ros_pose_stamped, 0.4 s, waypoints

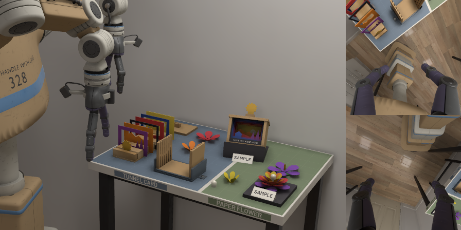R 353 -208 278, 0 0 -100, 0 100 0, 126, tips 0 -74 146, 0 74 147. L 300 165 309, 0 -5 -100, 57 -82 4, 73, tips 0 49 146, 0 -41 147. Base. Camera 694 -1439 807, -12 93 -34, 99 14 3
right_pose: {position: {x: 0.3527, y: -0.2080, z: 0.2778}, orientation: {x: 0.000, y: -1.000, z: -0.001, w: 0.000}}
right_gripper: {position: 0.1261}
right_thumb: {thumb_x: 0.0000, thumb_y: -0.0744, thumb_z: 0.1461}
right_index: {index_x: 0.0000, index_y: 0.0736, index_z: 0.1467}
left_pose: {position: {x: 0.2995, y: 0.1654, z: 0.3093}, orientation: {x: 0.954, y: 0.297, z: -0.007, w: 0.024}}
left_gripper: {position: 0.0731}
left_thumb: {thumb_x: 0.0000, thumb_y: 0.0490, thumb_z: 0.1465}
left_index: {index_x: 0.0000, index_y: -0.0407, index_z: 0.1469}
base: {forward: 0.0000, left: 0.0000, turn_left: 0.000}

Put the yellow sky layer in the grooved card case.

right_pose: {position: {x: 0.3527, y: -0.2083, z: 0.2774}, orientation: {x: 0.000, y: -1.000, z: -0.001, w: 0.000}}
left_pose: {position: {x: 0.3122, y: 0.2178, z: 0.2893}, orientation: {x: 0.897, y: 0.440, z: -0.009, w: 0.035}}
left_gripper: {position: 0.0436}
left_thumb: {thumb_x: 0.0000, thumb_y: 0.0358, thumb_z: 0.1465}
left_index: {index_x: 0.0000, index_y: -0.0209, index_z: 0.1470}
base: {forward: 0.0001, left: 0.0000, turn_left: -0.002}
